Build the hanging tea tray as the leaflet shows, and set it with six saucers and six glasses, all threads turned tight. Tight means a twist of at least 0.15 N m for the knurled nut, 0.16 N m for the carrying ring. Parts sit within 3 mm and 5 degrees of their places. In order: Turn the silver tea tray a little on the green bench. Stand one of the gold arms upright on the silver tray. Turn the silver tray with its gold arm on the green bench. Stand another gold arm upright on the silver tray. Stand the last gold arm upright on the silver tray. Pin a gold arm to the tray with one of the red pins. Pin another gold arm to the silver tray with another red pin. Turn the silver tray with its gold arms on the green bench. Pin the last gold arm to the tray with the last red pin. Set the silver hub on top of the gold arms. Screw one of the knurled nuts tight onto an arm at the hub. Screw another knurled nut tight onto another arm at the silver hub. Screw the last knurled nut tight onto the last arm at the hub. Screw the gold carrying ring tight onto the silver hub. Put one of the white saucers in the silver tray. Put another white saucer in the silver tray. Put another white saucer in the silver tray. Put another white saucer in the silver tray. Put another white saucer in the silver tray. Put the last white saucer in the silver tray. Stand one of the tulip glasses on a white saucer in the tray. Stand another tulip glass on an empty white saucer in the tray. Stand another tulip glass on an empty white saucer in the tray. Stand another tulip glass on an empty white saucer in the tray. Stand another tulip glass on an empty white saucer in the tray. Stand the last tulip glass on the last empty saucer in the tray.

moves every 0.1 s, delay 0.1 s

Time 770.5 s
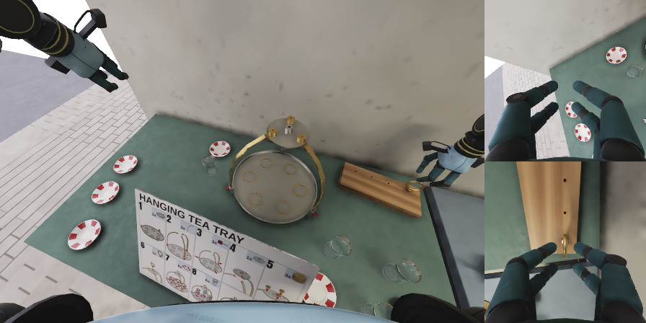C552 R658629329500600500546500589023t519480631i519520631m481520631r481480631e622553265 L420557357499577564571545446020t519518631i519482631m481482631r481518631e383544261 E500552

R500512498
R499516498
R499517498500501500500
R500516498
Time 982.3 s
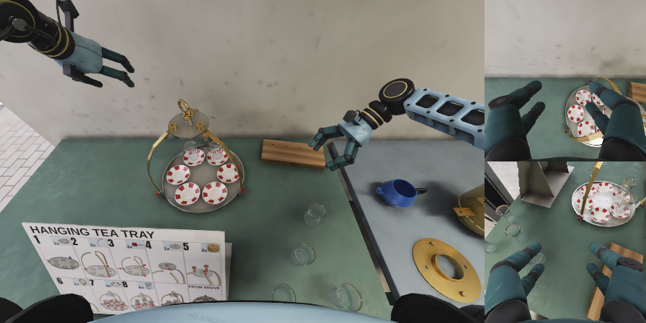C552 R563607330437572470459502591067t519458631i519542631m481542631r481458631e616549273 L419558357499576565600500501068t518542631i519458631m481460631r481541632e383534257 E500552

R509553458501454502500
R509548460501461501500
R507542463500469501500e489512511
R501534469500479500500e494509505
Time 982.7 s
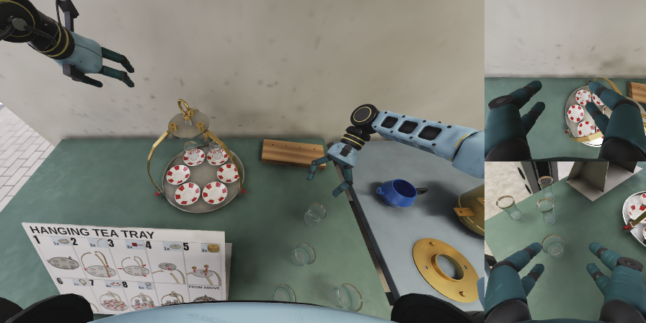C552 R566624316457571444421500561067t519458631i519542631m481542631r481458631e611556279 L419558357499576565600500501068t518542631i519458631m481460631r481541632e383534257 E500552

R497527475500488500500e497506502
R495519482
R496512488
R497507493
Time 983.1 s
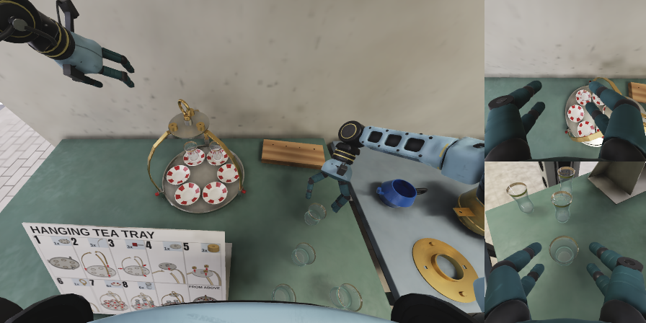C552 R565634309465570438413500549067t519458631i519542631m481542631r481458631e610558280 L419558357499576565600500501068t518542631i519458631m481460631r481541632e383534257 E500552

R499503496
hold
hold
hold
hold
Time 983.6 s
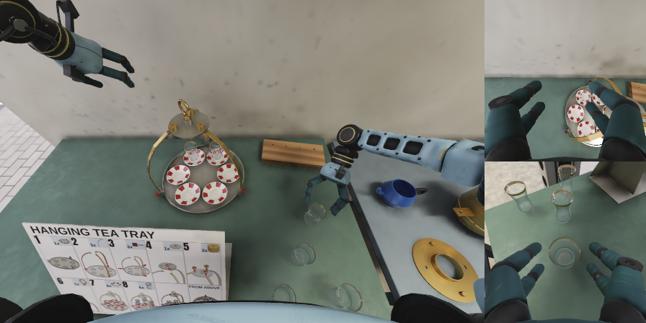C552 R565635307465570438413500549067t519458631i519542631m481542631r481458631e610559279 L419558357499576565600500501068t518542631i519458631m481460631r481541632e383534257 E500552

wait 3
R499501498501499500500
R499503496
R497507493
R496510491
R495512488
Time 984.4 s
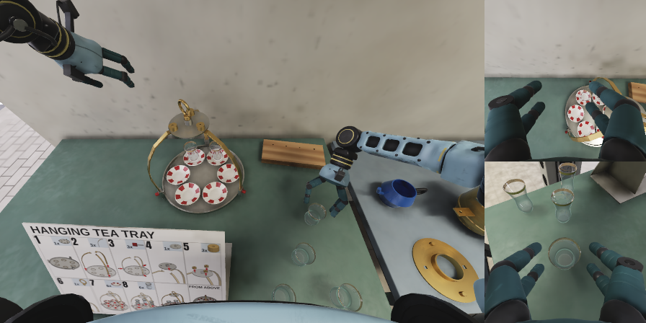C552 R564636306466571438413500548067t519458631i519542631m481542631r481458631e610559279 L419558357499576565600500501068t518542631i519458631m481460631r481541632e383534257 E500552

R494514487
R494514487500499500500
R495512489
R496509491
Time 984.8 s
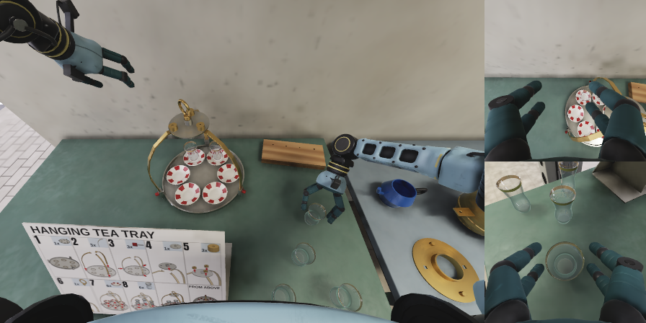C552 R562641303466571438412500548067t519458631i519542631m481542631r481458631e611561279 L419558357499576565600500501068t518542631i519458631m481460631r481541632e383534257 E500552

R497506493
hold
hold
hold
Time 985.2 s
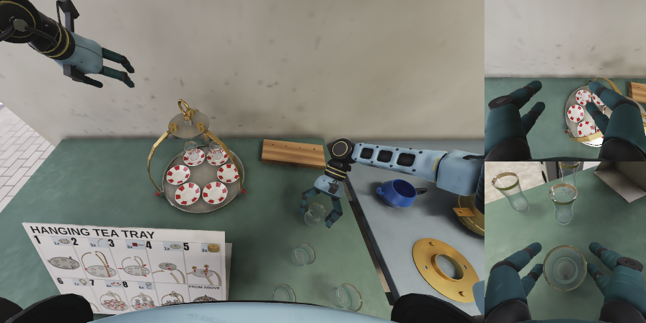C552 R561643301466571438412500548067t519458631i519542631m481542631r481458631e611562278 L419558357499576565600500501068t518542631i519458631m481460631r481541632e383534257 E500552

hold
Rm500486500r500514500
Rm500487500r500513500
Rm500487500r500513500
Rm500489500r500511500
Rm500489500r500511500
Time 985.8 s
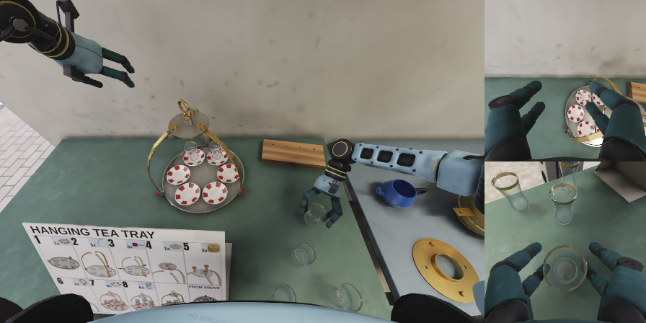C552 R561643301466571438412500548067t519458631i519542631m481531631r481470631e611562278 L419558357499576565600500501068t518542631i519458631m481460631r481541632e383534257 E500552

Rm500489500r500511500
Rm500488499r500512499
hold
hold
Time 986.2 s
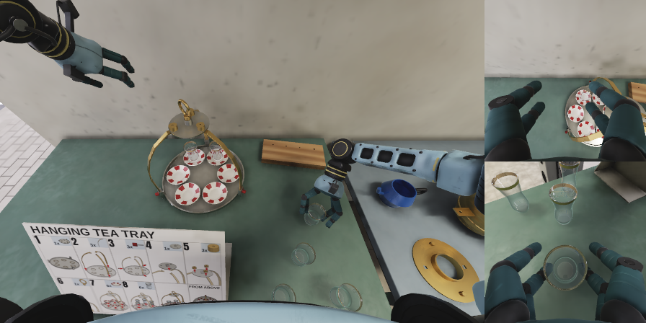C552 R561643301466571438412500548067t519458631i519542631m481527633r481473633e611562278 L419558357499576565600500501068t518542631i519458631m481460631r481541632e383534257 E500552

R500497499
R499493498500501500500
R499486498
R499479498
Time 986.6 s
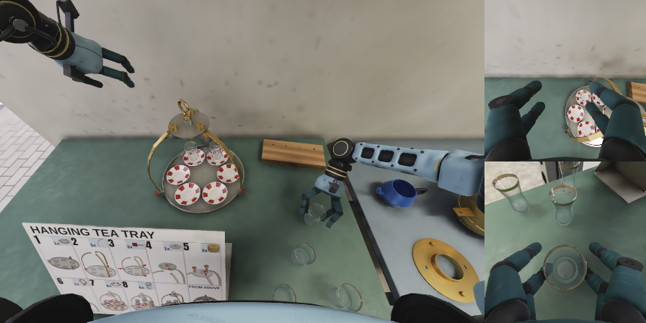C552 R561642301466571438412500548067t519458631i519542631m481526633r481473633e611561278 L419558357499576565600500501068t518542631i519458631m481460631r481541632e383534257 E500552

R499472498
R500468498500501500500
R500468499e506486495
R500471499
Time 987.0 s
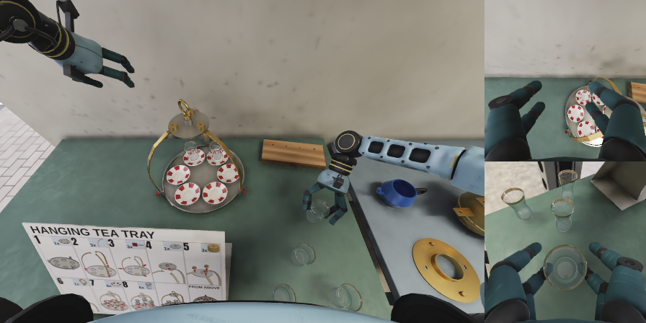C552 R561634300466571439413500549067t519458631i519542631m481526633r481473633e614558276 L419558357499576565600500501068t518542631i519458631m481460631r481541632e383534257 E500552

R500477499
R500484499
R500491499
hold
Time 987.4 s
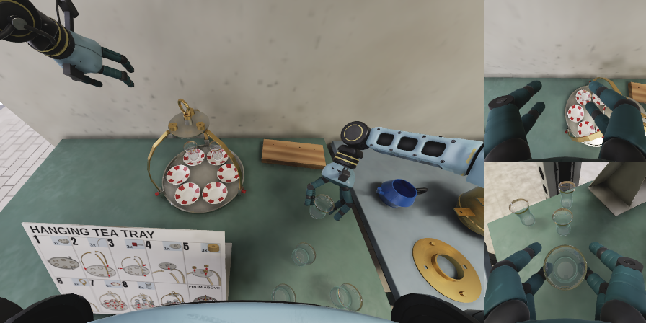C552 R561626301465571439413500549067t519458631i519542631m481526633r481473633e615554274 L419558357499576565600500501068t518542631i519458631m481460631r481541632e383534257 E500552

hold
hold
hold
R497500505501503499500
R492501512502507498500
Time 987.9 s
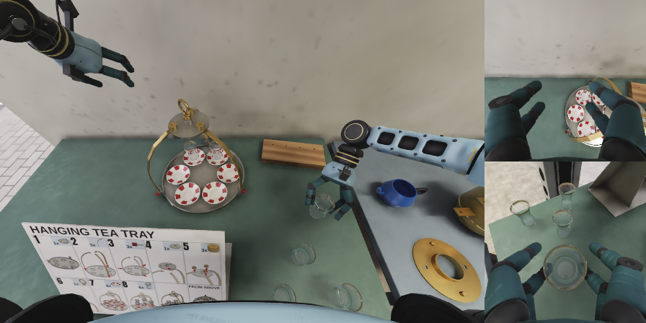C552 R561625300465571439413500549067t519458631i519542631m481526633r481473633e616554274 L419558357499576565600500501068t518542631i519458631m481460631r481541632e383534257 E500552

R484502523504513496500
R476502533505519495500
R466501544506524495500e484499518
R458500552506528495500e480497520
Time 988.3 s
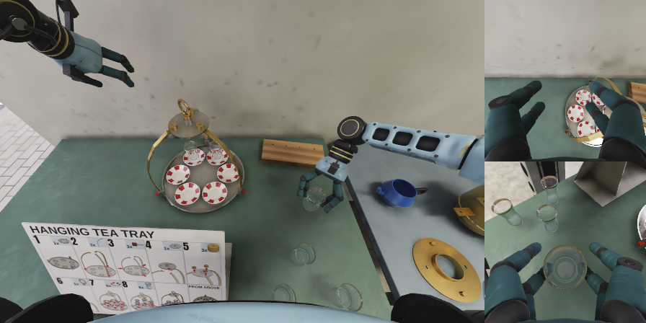C552 R555626309460575447421502562067t519458631i519542631m481526633r481473633e614554276 L419558357499576565600500501068t518542631i519458631m481460631r481541632e383534257 E500552

R452498555506530497500e476500524
R449496556505530499500e474500523
R447495555504530501500e472504523
R445493554502529503500e469503522
